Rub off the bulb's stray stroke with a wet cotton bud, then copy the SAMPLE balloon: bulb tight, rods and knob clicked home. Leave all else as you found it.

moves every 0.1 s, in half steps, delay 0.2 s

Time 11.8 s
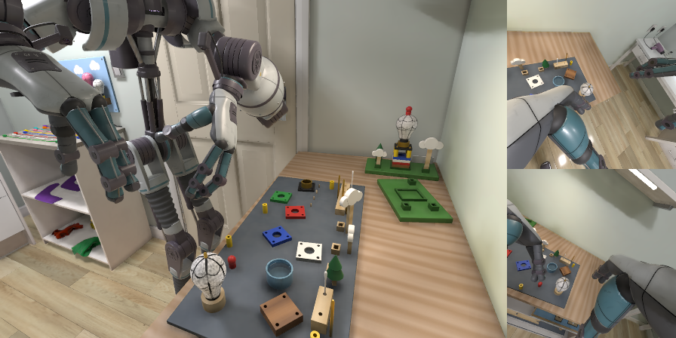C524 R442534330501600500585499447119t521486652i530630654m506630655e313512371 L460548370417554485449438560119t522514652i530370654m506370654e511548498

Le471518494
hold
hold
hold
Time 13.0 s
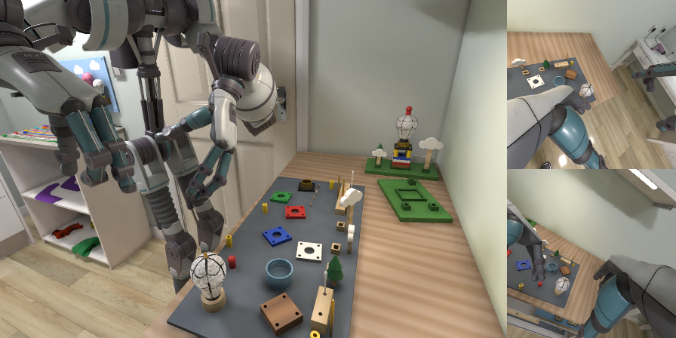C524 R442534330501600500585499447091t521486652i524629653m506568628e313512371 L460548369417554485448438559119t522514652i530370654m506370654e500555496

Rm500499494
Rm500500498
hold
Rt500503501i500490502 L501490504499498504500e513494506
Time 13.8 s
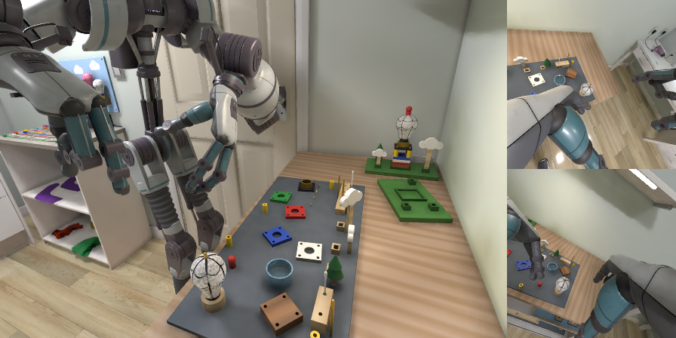C524 R442534330501600500585499447075t522491653i522618655m509555593e313512371 L461544371416551482449436557119t522514652i530370654m506370654e503554497

Rt500511500i500490500 L518428543504484533500e556476546
Rt500511500i500489500 L516436545501486534500e557476556
Rt500511500i500489500 L514446546499488536500e555478568
Rt500511500i500489500 L514456544497490538500e537490570
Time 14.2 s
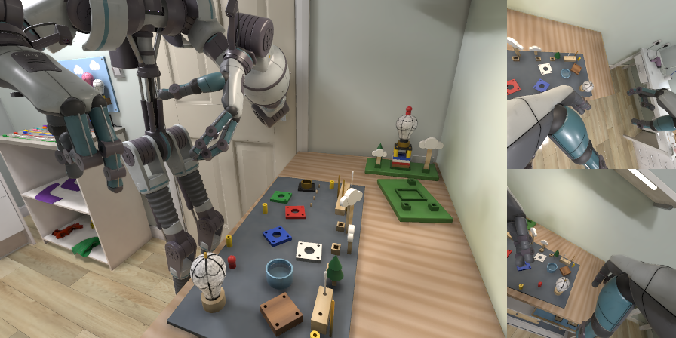C524 R442534330501600500585499447055t522504653i522604654m509555593e313513371 L464528379410533472457425550119t522514652i530370654m506370654e513550504

Rt499511500i500489500 L514466542497492540500e505514567
Rt500511500i501489500 L514476542495494540500e477536564
Rt500510500i501489500 L516484543491496539500
R497496508t500510500i501490500 L494500503501500496500 B500500501
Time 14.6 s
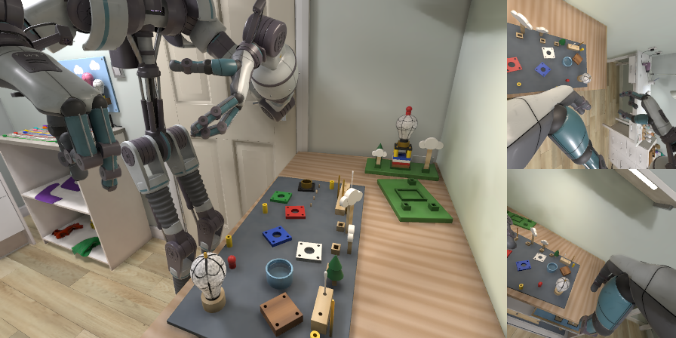C524 R442534330501600500585499447034t521518653i522590654m509555593e312512372 L467517386407508465474417549119t522514652i530370654m506370654e521548518

Rt500510500i500496500 L495492509499500496500
Rt500510500i500497500
Rt500503500i500500501
Rt500501499i500495499m500500498
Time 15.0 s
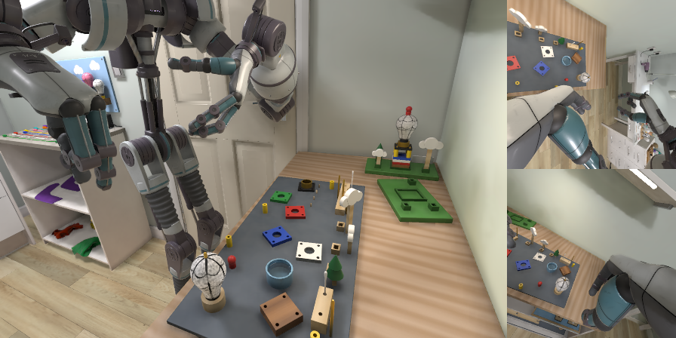C524 R442534330501600500585499447017t521530653i523580655m509555593e312512371 L466517386407510465473417549119t521514652i530370654m506370654e520548518

Rt500501499m500499496 L500496498
L501494492
Ri500499500m500500496 L502494486
Rm500500497 L502498486
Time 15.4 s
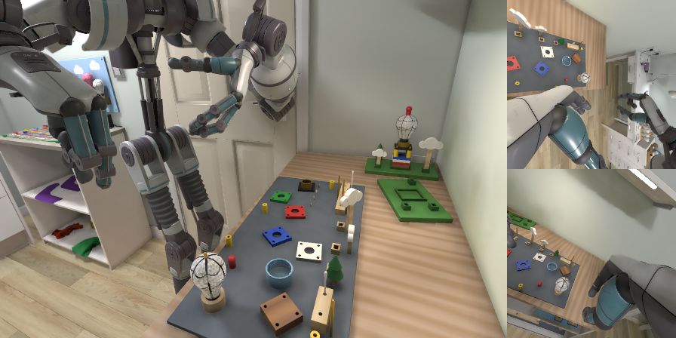C524 R442533330501600500585499447011t521533652i524576654m509554590e313512371 L466517385407510465473417549119t521514652i530370654m506370654e520548517

Rm500500497
Rm500500498
hold
hold
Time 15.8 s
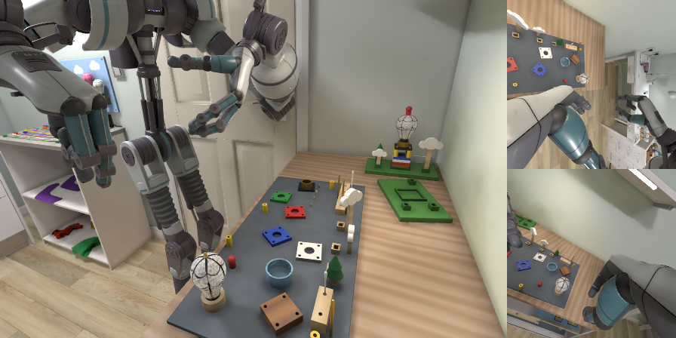C524 R442534330501600500585499447010t521534652i524575654m509554587e313512371 L467517383407510465473417549119t521514652i530370654m506370654e521547515

Rt501507499i501493498 L489500480
Rt500500501i500503501m500500507 L475500460
Rt499502501i499505501 L472500456
Rt500503500i500499500m500500505 L477502465
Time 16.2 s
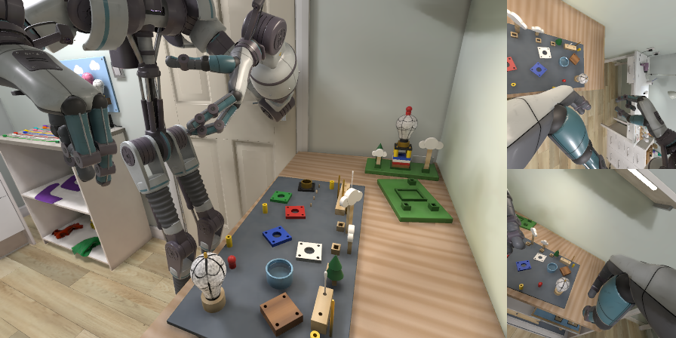C524 R442533330501600500585499447006t522537652i524572653m509554586e313512371 L465516381407510465473417549119t521514652i530370654m506370654e520547514

Rt501514496i502487496m500500497 L489500480
Rt500501500i500501500m500500501
Ri499507502
hold
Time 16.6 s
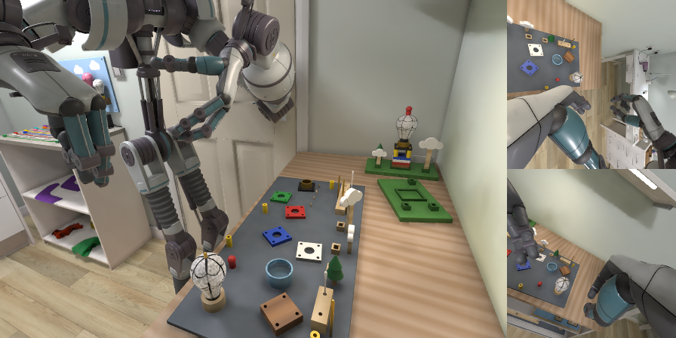C524 R442534330501600500585499447000t522544651i525568652m509554590e313512371 L461517375407510465473417549119t521514652i530370654m506370654e518546506

hold
hold
Ri500501500 B500499501
B500495505
